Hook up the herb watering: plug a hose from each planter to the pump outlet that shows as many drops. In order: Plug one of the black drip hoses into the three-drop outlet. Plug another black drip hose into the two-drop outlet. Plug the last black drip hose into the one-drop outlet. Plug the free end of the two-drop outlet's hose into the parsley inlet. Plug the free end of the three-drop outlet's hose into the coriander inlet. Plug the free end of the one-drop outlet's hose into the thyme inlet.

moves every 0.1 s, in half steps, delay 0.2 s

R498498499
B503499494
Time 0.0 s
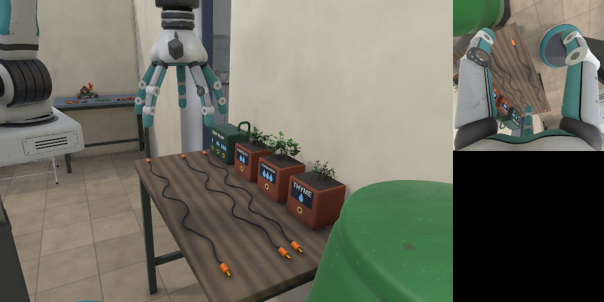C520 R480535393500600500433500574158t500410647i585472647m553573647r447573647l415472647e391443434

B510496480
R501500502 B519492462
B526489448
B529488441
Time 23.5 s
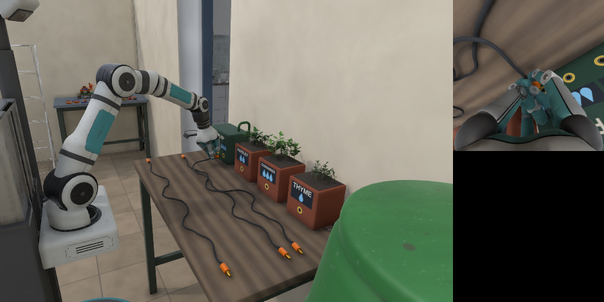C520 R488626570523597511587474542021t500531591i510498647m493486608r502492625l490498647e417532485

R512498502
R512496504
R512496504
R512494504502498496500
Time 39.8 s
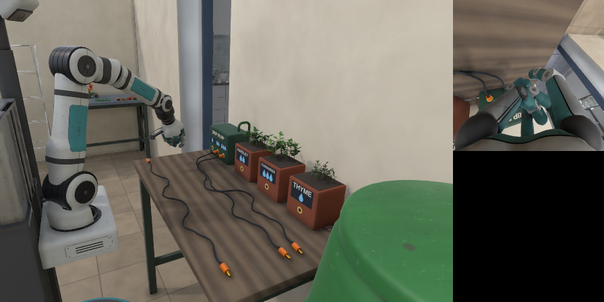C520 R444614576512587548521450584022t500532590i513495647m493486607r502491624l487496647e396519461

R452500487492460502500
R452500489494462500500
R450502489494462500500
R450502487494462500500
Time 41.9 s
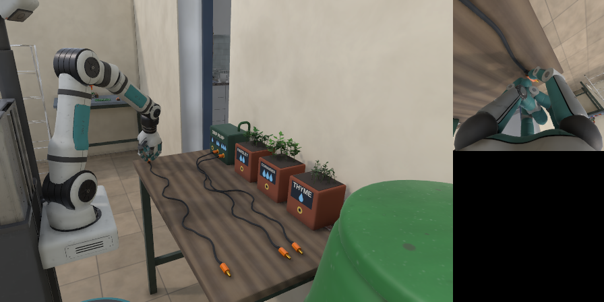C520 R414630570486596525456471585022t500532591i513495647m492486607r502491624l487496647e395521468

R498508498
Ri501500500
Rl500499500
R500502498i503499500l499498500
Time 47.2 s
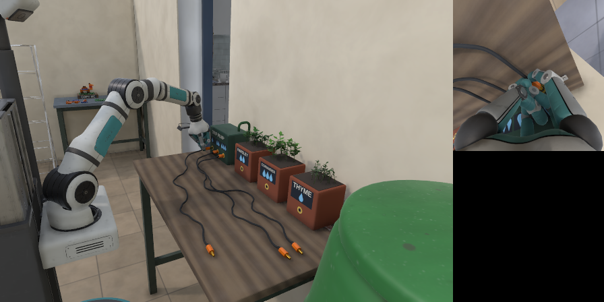C520 R476626599521597509589477540022t500532590i510498646m492486607r502491624l490498646e417545503

R514494504508492486500
R516492504511492480500
R520494507513492474500
R520494509515494470500
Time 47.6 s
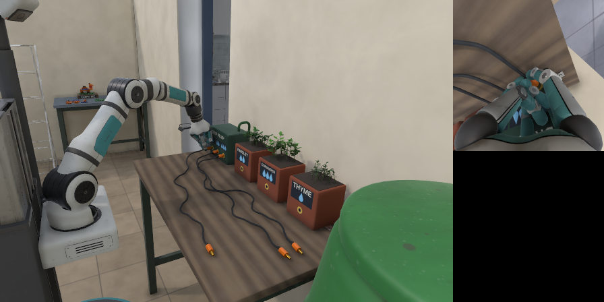C520 R478625600529594515585467542022t500531590i509493647m492486607r502491624l489494647e416543502

R522490511517498468500
R526490513517500468500i490511493l511511493
R528488513517500470500i490512493l511512493
R522492509511498480500
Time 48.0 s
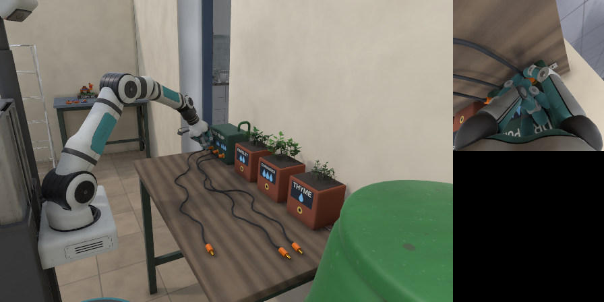C520 R481623602548585524575447539022t500532590i509486647m492486607r502491624l489486647e412539498

Rr510492482
R520496507504500496500l511516493
hold
R518496506
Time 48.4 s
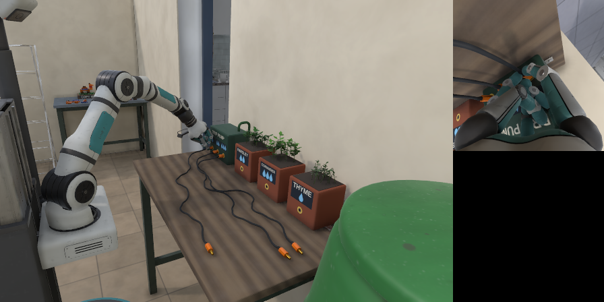C520 R482623602553580527571440538022t500531590i509483647m492486607r502491624l490483647e411538497

R504502500
R490510492
R482510488
R482506486i489508493l511508493
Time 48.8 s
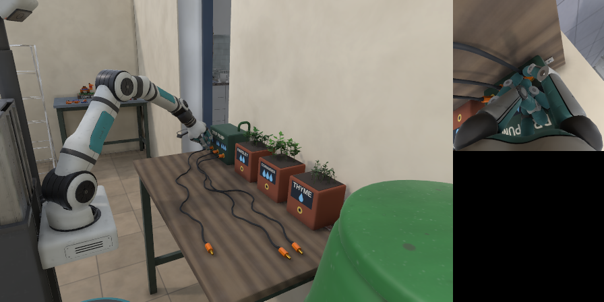C520 R481624602553580528571440537022t500532590i509487647m492486607r502490624l490487647e411537497

R486502490i488502494l509501495
Ri489499494l507497497
hold
Ri490498495l506497498
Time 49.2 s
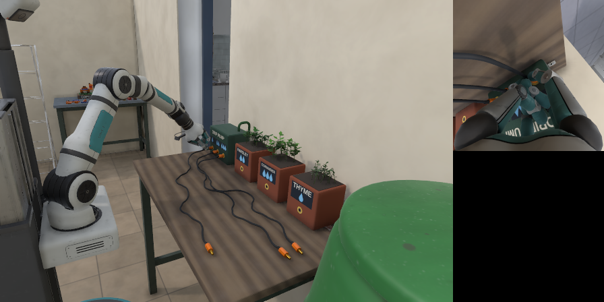C520 R478625600554579529570439537022t500531590i510497646m492486607r502490624l492497646e409535495

Ri506498500l494498500
Ri510498501l490497501
Ri510498500l490497500
Ri506499501l494498500
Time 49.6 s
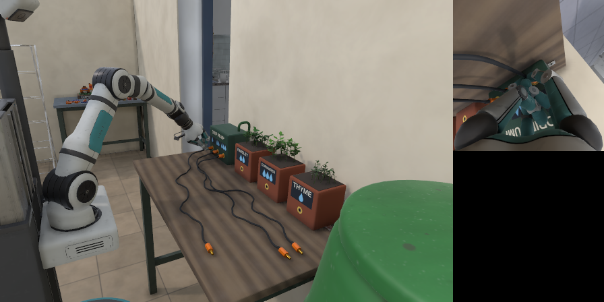C520 R478625600554579528570439537022t500532590i512496645m492486607r502490624l487496646e408535495

Ri499500501l501500500
Ri497500501l504501501
hold
Ri497500500l503501500
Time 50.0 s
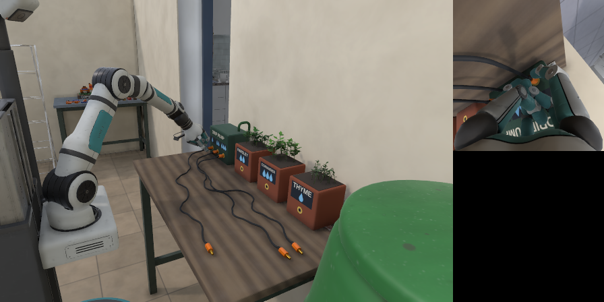C520 R478625600554579528570439537022t500532591i516495647m492486607r502490624l484494646e408535495

hold
hold
R494476482
R493454464
R502450434r511492482
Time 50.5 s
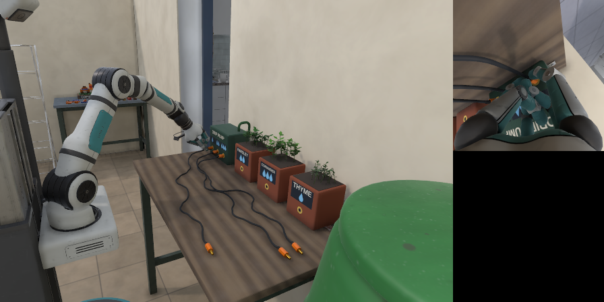C520 R478625600554579528570439537022t500531590i513495647m492486607r502490624l486495647e408534494

R514460410
R527472399
R531482397500502500500
R535490397498512502500
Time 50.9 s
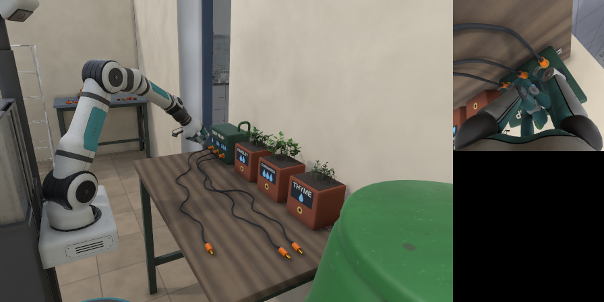C520 R479616585554579529570438537023t500532590i513495647m492486607r502490624l486495647e405526479

R535494399498520504500
R537496399498526504500
R539496399498528504500
R539498399498528506500
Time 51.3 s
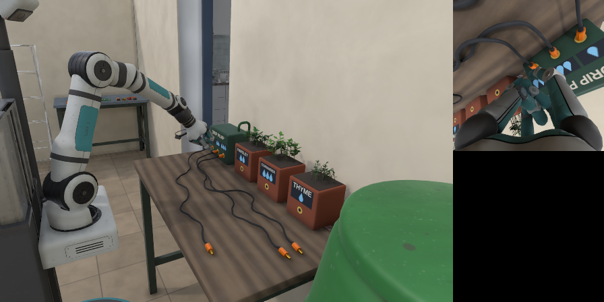C520 R487614563555580523574440530022t500531590i513495647m492486607r502490624l486495647e403522468

R539498399498530506500
R539498399498532504500
R537498399498532504500
R537498399498532506500
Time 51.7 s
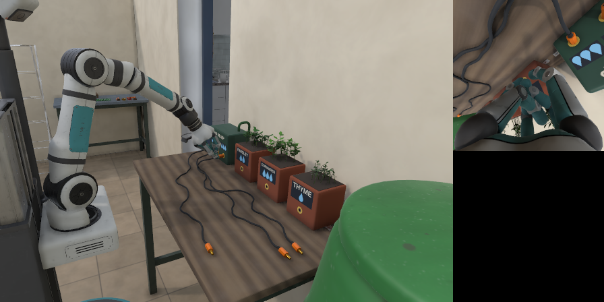C520 R496614541556582510581443514023t500532590i513495647m492486607r502490624l486495647e402520462

R539496401500532506500
R539498401500534506500
R539498399500534506500
R539498399500534504500
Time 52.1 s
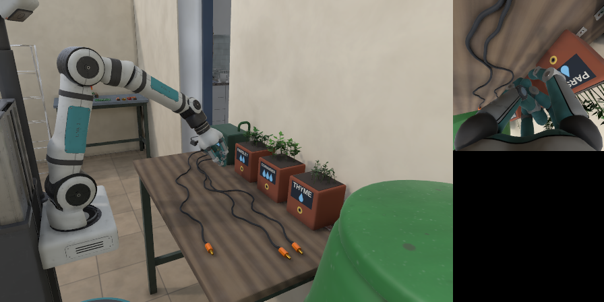C520 R504614519553585497585447494022t500531590i513495647m492486607r502490624l486495647e402519458

R539498399500534504500
R539500399502534506500
R541500399502534506500
R539500399502534504500
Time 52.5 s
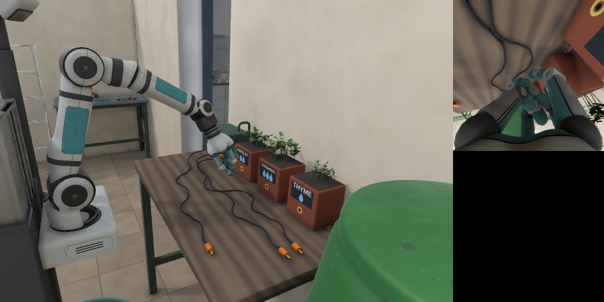C520 R513614497547587485583451472023t500532590i513495647m492486607r502490624l486495647e405520456

R539498401502532504500
R539498399502532504500
R539500399502532504500
R539502397502532504500
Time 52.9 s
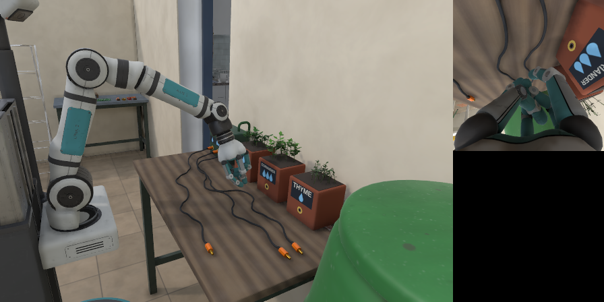C520 R521614475538589476575455452022t500531590i513495647m492486607r502490624l486495647e411521454

R539502399502532504500
R539502399502530502500
R539502399504528502500
R537504399504528502500
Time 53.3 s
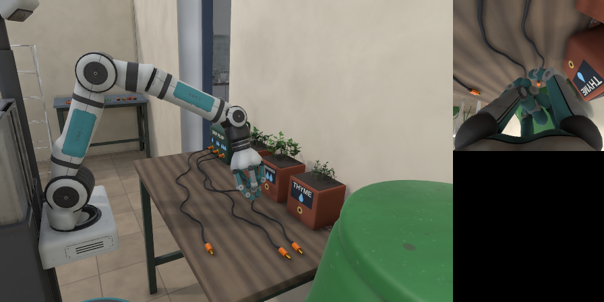C520 R530615453528591470563459434023t500532590i513495647m492486607r502490624l486495647e420523452

R537506399502526502500
R537508403502524502500
R534512413502520500500
R526516433
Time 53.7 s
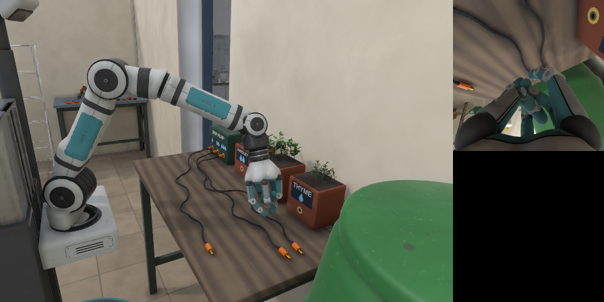C520 R537616434521592468551462423023t500532591i513495647m492486607r502490624l486495647e427527448

R515516454500502500500
R505510478
hold
R498498502
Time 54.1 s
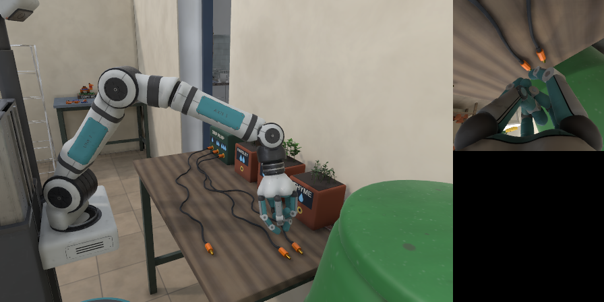C520 R543620418517593468544463418022t500532590i513495647m492486607r502490624l486495647e436531443

hold
hold
hold
hold
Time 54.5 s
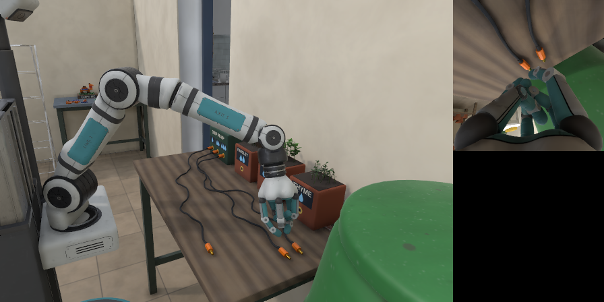C520 R543620418517593467544463418022t500531590i513495647m492486607r502490624l486495647e435531443

R498498502
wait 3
R492526500506502502500
R488552498512502504500
R490556498512500506500
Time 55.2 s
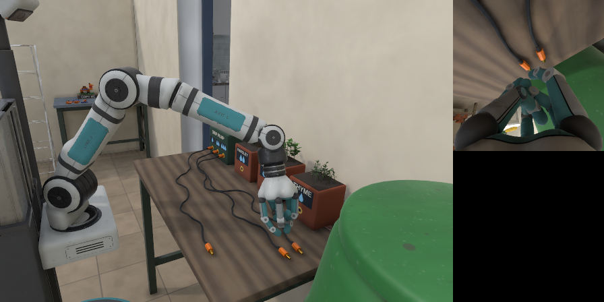C520 R543621419517593468544463418023t500532590i513495647m492486607r502490624l486495647e436531443

R496542498510500506500
R498530498
R498520498502500500500
R498508500
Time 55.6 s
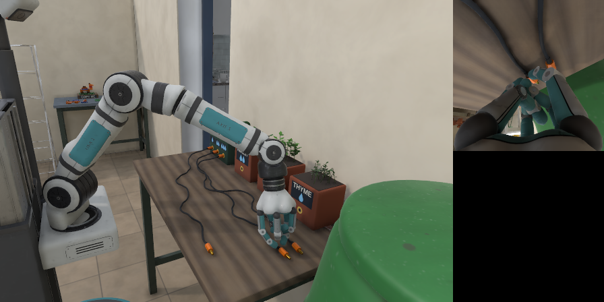C520 R542632419513596475544472415023t500531590i513495647m492486607r502490624l486495647e440534442

hold
Ri501500501
Ri502500501l500499501
Ri491503497l511503497
Ri486504494l513503495
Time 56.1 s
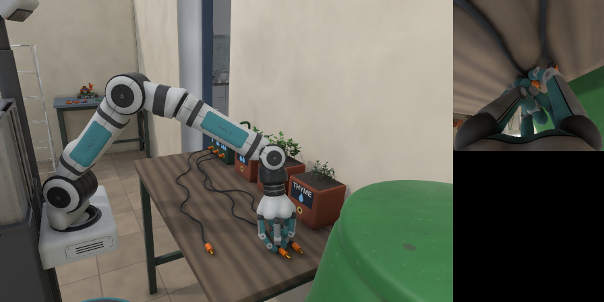C520 R542634419513596475544472415023t500532590i513496646m492486607r502490624l487496646e440534441

Ri488503495l510502496
Rl507500497
hold
hold
Ri491501495
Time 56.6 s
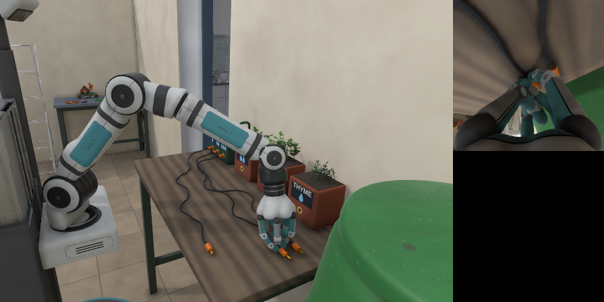C520 R542634419513596475545472415023t500532590i510498646m492486607r502490624l490498646e440534441

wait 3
R494478508
R489456522500498500500
R481446550500490500500
R472454575500480500500
R468466589500472500500
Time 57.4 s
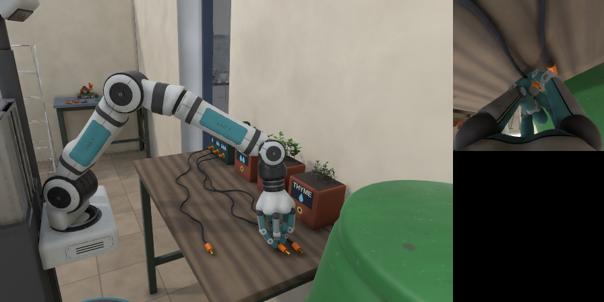C520 R540628422513596476546472416023t500531590i510498646m492486607r502490624l490498647e436531443

R468478589502466500500
R468486585502464500500
R468490581500464502500
R470494579500462502500
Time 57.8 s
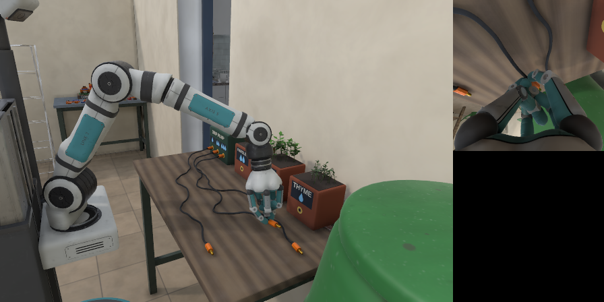C520 R534622441519596479563472428023t500532590i510498646m492486607r502490624l490498647e426526448

R472496575502462500500
R472496573502464500500
R472496573502464500500
R472498573502464502500
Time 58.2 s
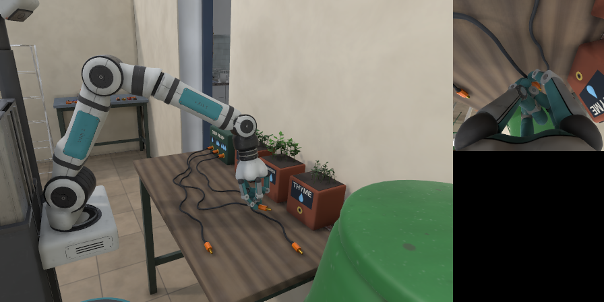C520 R528621458523596485581472448023t500532590i510498646m492486607r502490624l490498647e419523451

R474498571500464502500
R474498571500464500500
R472498571502464500500
R472498571502464500500
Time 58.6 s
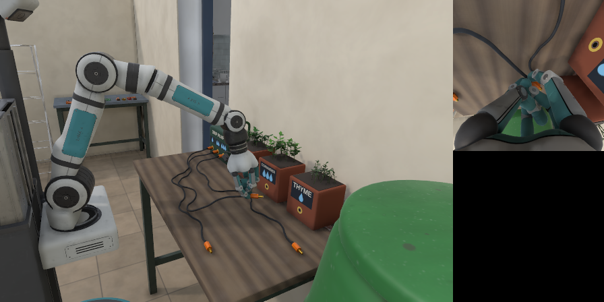C520 R523621473525596491591473469023t500531590i510498646m492486607r502490624l489498647e416522453

R474502571502464502500
R474502573500464502500
R472502575500464500500
R470504577502462500500
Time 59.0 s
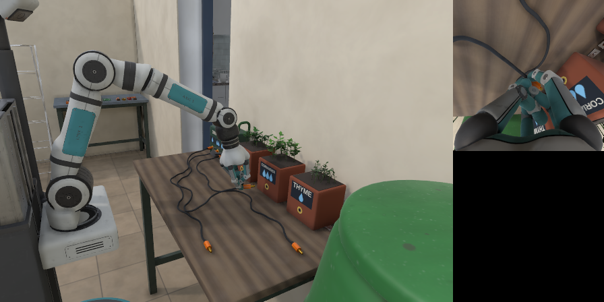C520 R517621489527596498596473495023t500532590i510498646m492486607r502490624l489498647e413521455

R470504579502462502500
R472506585502464502500
R474508589500466500500
R478510589500472500500
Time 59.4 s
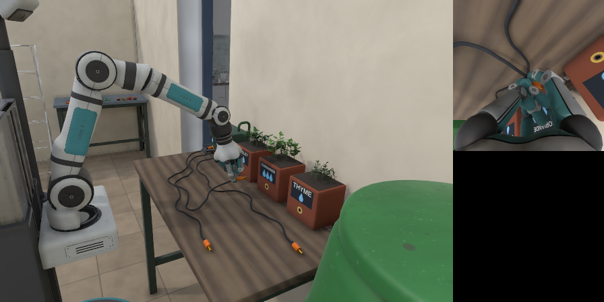C520 R510622509525597506593474525023t500531589i510498646m492486607r502490624l489498647e413522460

R484510584502478500500
R498510564502488500500
R511508542
R509504520
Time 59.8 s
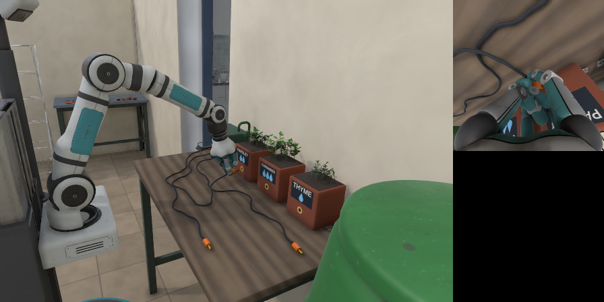C520 R506625528524597511587474542023t500532590i510498646m492486607r502490624l489498647e416525466

hold
hold
hold
hold
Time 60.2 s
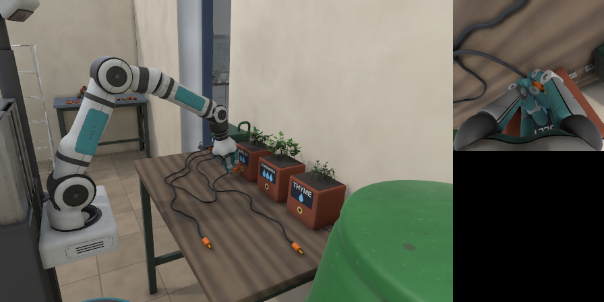C520 R508626532524597511587474543023t500531589i510498646m492486607r502490624l489498647e418526468

hold
R500498496
hold
R500498496
hold
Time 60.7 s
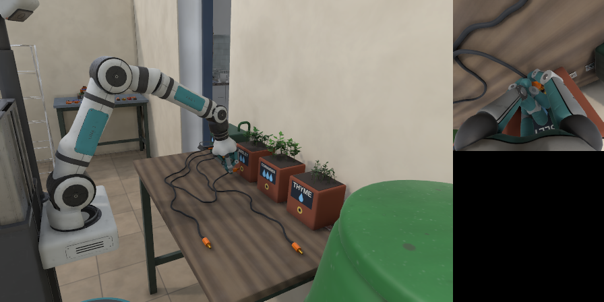C520 R508626532524597511587474543023t500532590i510498646m492486607r502490624l489498647e418526468

hold
hold
R504496500500508502500
R508494502500514504500
R510496504500510504500
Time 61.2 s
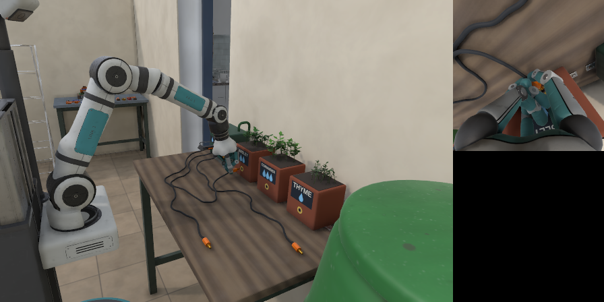C520 R508626532524597511587474542023t500531589i510498646m492486607r502490624l489498647e418526468

R510496504500504502500
R512498502
R512496504500498498500
R512494504504494494500
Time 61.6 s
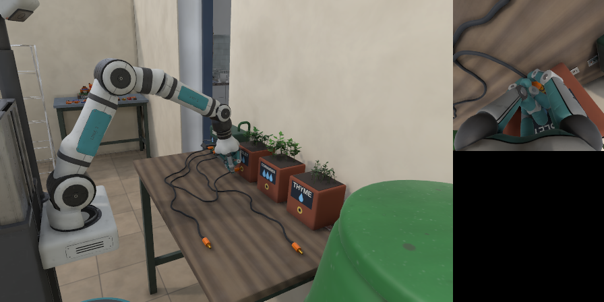C520 R511626533522597509590476537023t500532590i510498646m492486607r502490624l489498647e421527470

R514492506506488486500
R516492506511486478500
R518494508513488474500
R520494509515494470500
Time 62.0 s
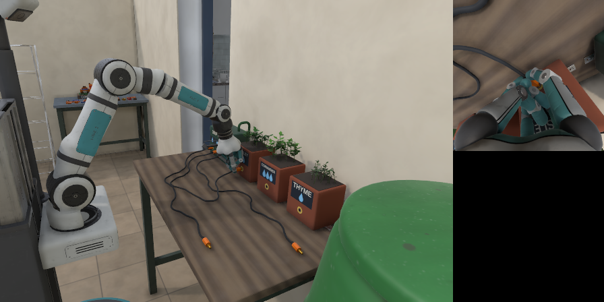C520 R513625535529594515585467542023t500531589i508493646m492486607r502490624l488494648e420527469

R524490511517498466500l509507495
R528490513517500466500l509509495
R530490515517500470500
R528490515513498480500
